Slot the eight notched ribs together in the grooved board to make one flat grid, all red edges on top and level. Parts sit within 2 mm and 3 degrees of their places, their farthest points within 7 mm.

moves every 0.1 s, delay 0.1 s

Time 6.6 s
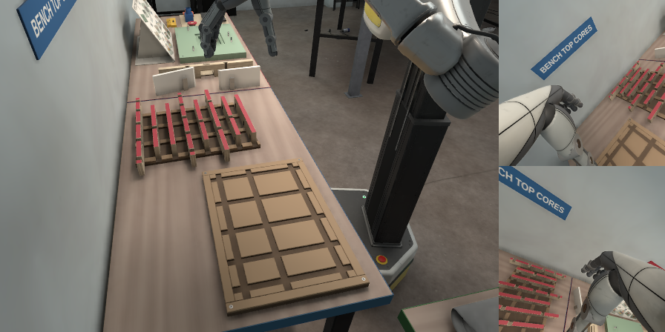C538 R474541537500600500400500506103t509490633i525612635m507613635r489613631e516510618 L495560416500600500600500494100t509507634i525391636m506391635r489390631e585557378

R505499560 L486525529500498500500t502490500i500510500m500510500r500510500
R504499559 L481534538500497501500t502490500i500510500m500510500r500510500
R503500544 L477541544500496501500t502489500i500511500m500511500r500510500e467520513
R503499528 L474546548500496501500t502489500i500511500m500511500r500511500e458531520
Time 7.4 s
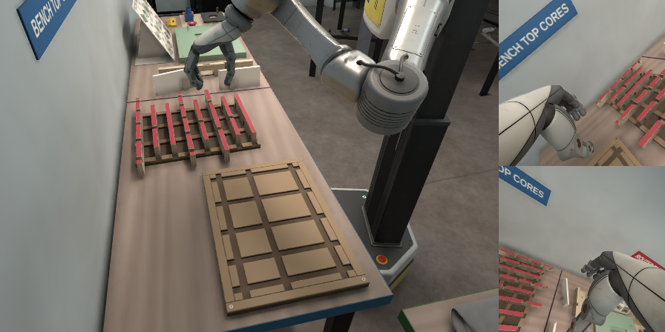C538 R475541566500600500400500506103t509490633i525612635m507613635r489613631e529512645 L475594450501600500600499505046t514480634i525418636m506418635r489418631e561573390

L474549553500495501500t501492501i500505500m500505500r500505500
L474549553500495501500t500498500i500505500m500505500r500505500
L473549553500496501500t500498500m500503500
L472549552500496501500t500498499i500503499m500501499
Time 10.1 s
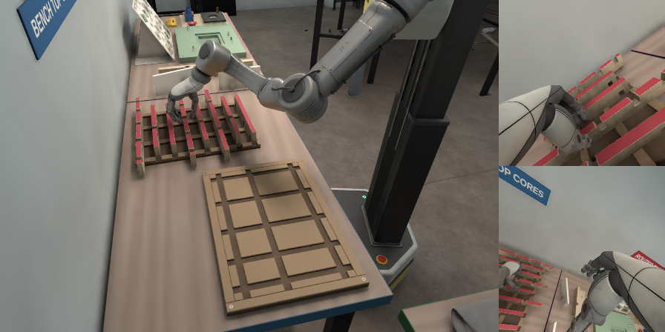C538 R476541566500600500400500506103t509490633i525612635m507613635r489613631e529512645 L444652506500600500598500522026t515470634i525428635m506427635r489430631e533605449

L501512500t500497500i500504500m500504500r500503500
L501509500t500498501i500505500m500504500r500505500
L501505500i500506500m500504501
L501502500t501496500i500505500m500504500r500505500
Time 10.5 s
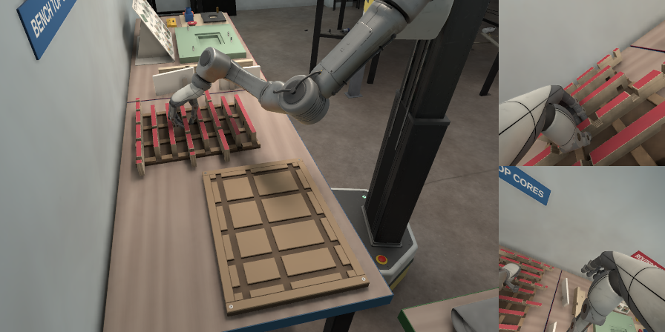C538 R476541566500600500400500506103t509490633i525612635m507613635r489613631e529512645 L444656506500600500598500522018t516466634i525432635m506431635r489435631e534606450

Lt501495500i500505500m500505500r500501500
L502500499t501495500i500506500m500506500r500499500
Lt500500499i500501500m500505500
Lt501493498i499505498m500501499r500502499
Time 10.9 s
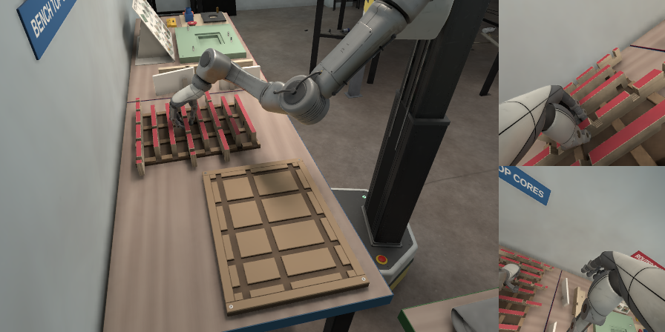C538 R476541566500600500400500506103t509490633i525612635m507613635r489613631e529512645 L444657506499600500598500522012t516464635i525436637m506436636r489436632e535606450

L501500500t502484494i498509496m500503497
Lt503476492i498513495m500505497r500503499
Lt502476491i498513495m500506497
L501498500t502477492r500503499
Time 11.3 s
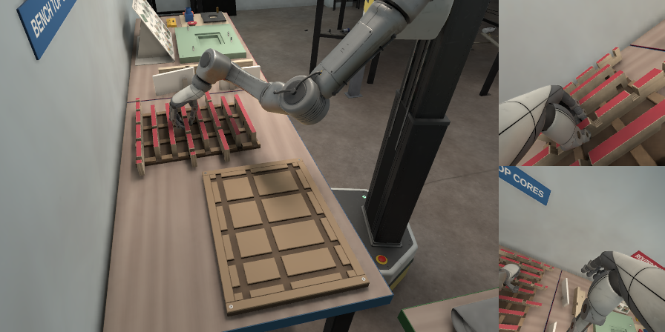C538 R476541566500600500400500506103t509490633i525612635m507613635r489613631e529512645 L444657506500600500598500522010t516462634i525436636m507436635r489436631e535607450

L501495500t502478492i498514495
L501489500t502478492
L501478499t502478492
L501469500t502478492e490489495
L501464500t502478492
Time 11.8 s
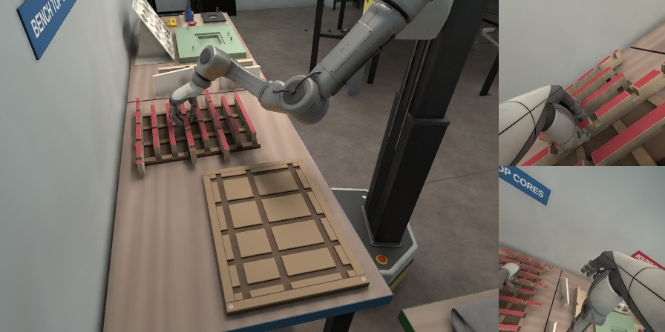C538 R476541566500600500400500506103t509490633i525612635m507613635r489613631e529512645 L444653506500600500598500522010t516462634i525436636m507436635r489437631e534606449

L501463499t502478492
L502463497500503500500t502478492
L504467493500506500500t502478492
L506475485500512500500t502478492
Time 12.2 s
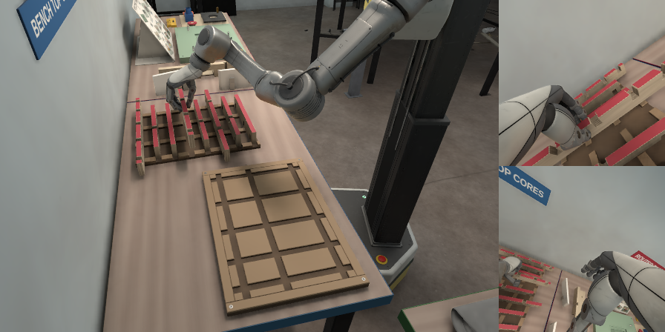C538 R476541566500600500400500506103t509490633i525612635m507613635r489613631e529512645 L444638506499600500598501520010t516462634i525436636m507436635r489437631e531601446

L509483478500518499500t502478492
L513491469500526499500t502478492e513484451
L516497461500533500500t502478492e519478441
L519499454501538500500t502478492e523469436
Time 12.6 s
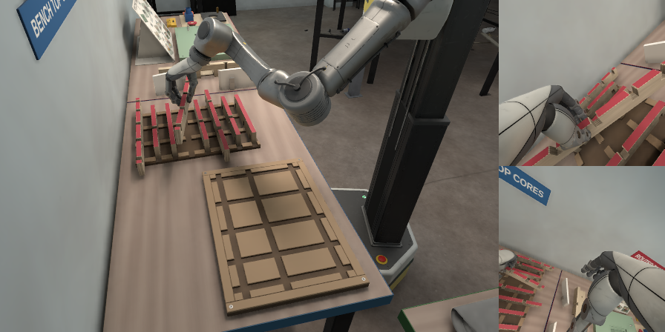C538 R476541567500600500400500506103t509490633i525612635m507613635r489613631e529512645 L448631497500600500600500494010t516462634i525436636m507436635r489437631e533596431

L521499451501542499500t502478492
L521499449501544499500t502478492
L520499448501544499500t502478492
L519498448501543499500t502478492
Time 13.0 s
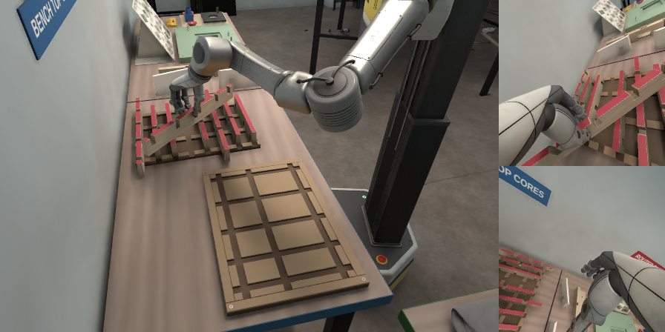C538 R476541566500600500400500506103t509490633i525612635m507613635r489613631e529512645 L456631477500600500578499438010t516462634i525436636m507436635r489437631e543580405

L520497448501543499500t502478492
L520497449501544499500t502478492
L521497450501545499500t502478492
L521497451500545499500t502478492
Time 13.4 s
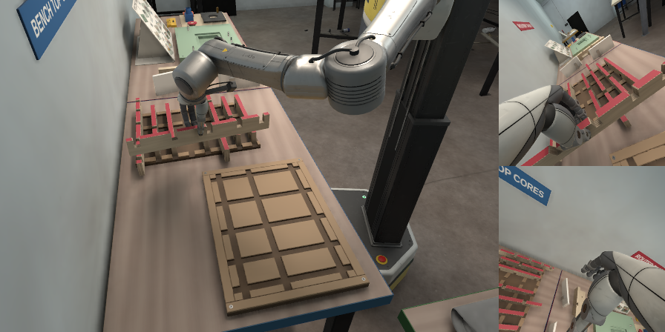C538 R476541566500600500400500506103t509490633i525612635m507613635r489613631e529512645 L464632454500600500526499403010t516462634i525436636m507436635r489437631e546565395

L521497451500544499500t501478492
R502499502 L521498450500544499500t501478492
L520498450499544499500t501478492
L521499451498544498500t501478492
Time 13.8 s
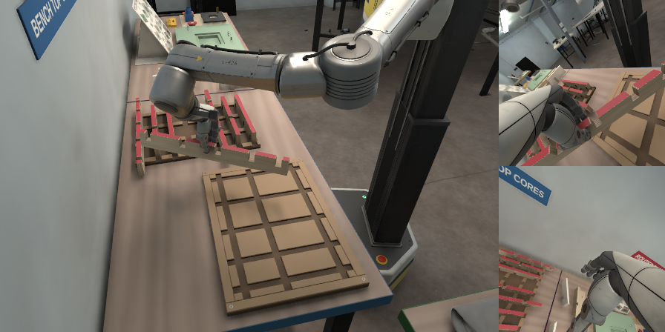C538 R476541566500600500400500506103t509490633i525612635m507613635r489613631e529512645 L473631433499600501461500408010t516462634i525436636m507436635r489437631e543563397

L521498452498543498500t501478492e488490507
L520499455498540499500t501478492e490481502
L518500458498536499500t501478492e494480500
L515505466498530499500t501478492
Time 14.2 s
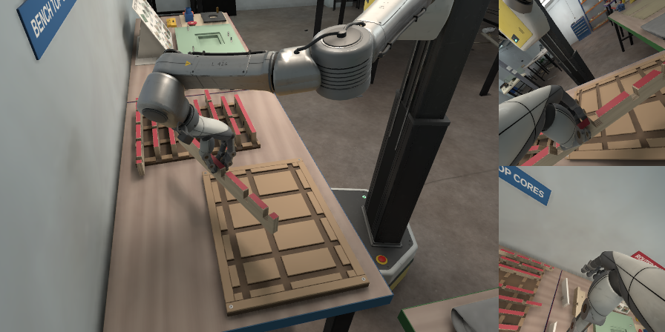C538 R476541566500600500400500506103t509490633i525612635m507613635r489613631e529512645 L480631412500600500414500449010t516462634i525436636m507436635r489437631e540558398

L512512475499523499500t501478492
L509520483499515499500t501478492
L506524490499509500500t501478492
L503525496t501478492
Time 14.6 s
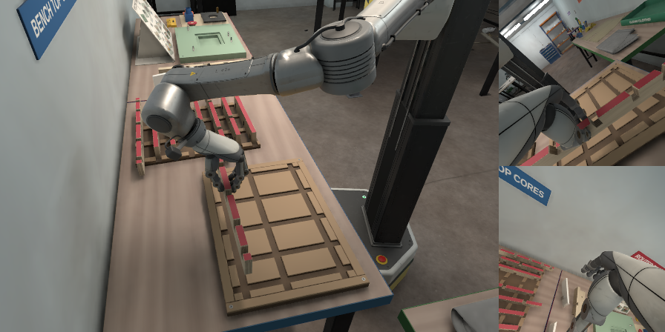C538 R476541566500600500400500506103t509490633i525612635m507613635r489613631e529512645 L485637401500600500402500481010t516462634i525437636m507436635r489437631e540557397

L502524500t501478492
L502523501t501478492
L502521501499500500500t501478492
L501514501t501478492
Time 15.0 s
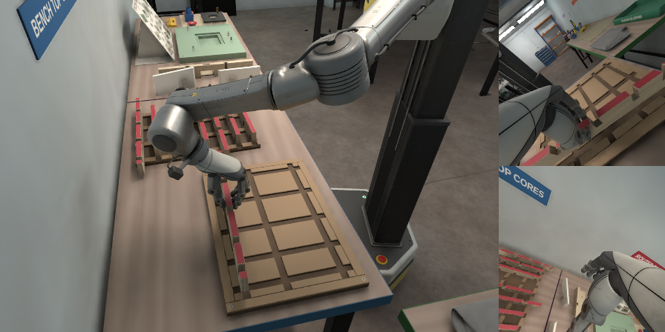C538 R476541566500600500400500506103t509490633i525612635m507613635r489613631e529512645 L486648399500600499401500485010t516462634i525437636m507436635r489437631e539564400

L502506501t501478492
L502501501t501478492
L502499501t501478492
Lt501478492
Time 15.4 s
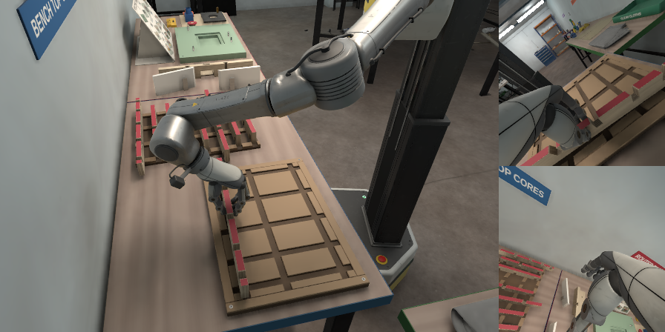C538 R476541566500600500400500506103t509490633i525612635m507613635r489613631e529512645 L486653399501600499401500485010t516462634i525436636m507436635r489437631e538567402

Lt501478492r500503499
Lt501478492
Lt501478492
Lt501478492
Lt501478492
L502497502t501478492
Lt501478492
L502497502t501478492
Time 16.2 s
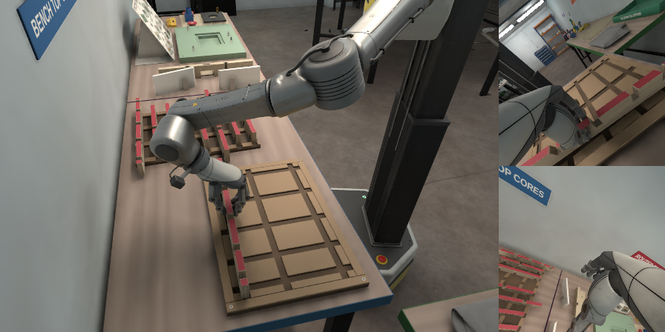C538 R476541566500600500400500506103t509490633i525612635m507613635r489613631e529512645 L486653399500600499401500485010t516462634i525436636m507436635r489437631e538567402

Lt501478492
Lt501478492
Lt501478492
Lt501478492
L501498501t501478492
L500498502499499500500t501478492
L500498502t501478492
L500499501499498500500t501478492
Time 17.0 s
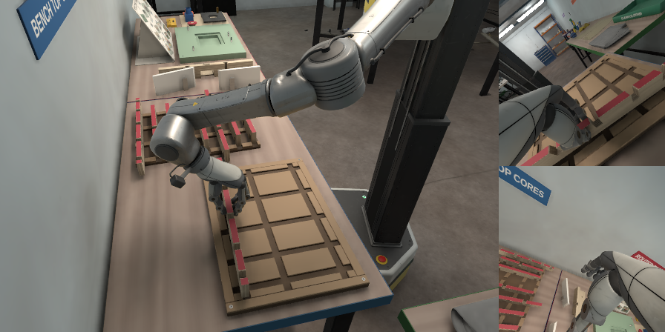C538 R476541566500600500400500506103t509490633i525612635m507613635r489613631e529512645 L486653400500600498401500484010t516462634i525437636m507436635r489437631e538567402

L500501501t500479492
L500502501t500478492
L500502501t500478492
L501501501499500501500t500478492
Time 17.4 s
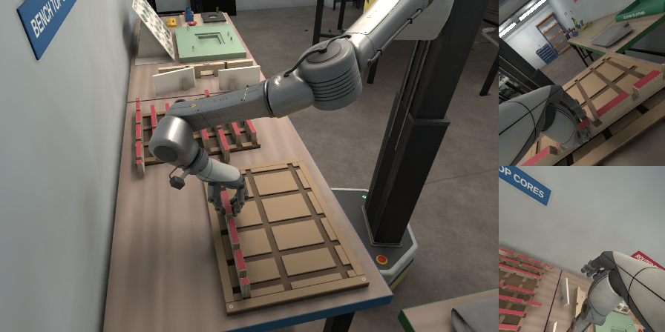C538 R476541566500600500400500506103t509490633i525612635m507613635r489613631e529512645 L485654400501600498402500482010t516462634i525437636m507436635r489437631e537568403

L502501502t500479492
L504500501t500479492
L504501502t500479492
L502501502t500478492
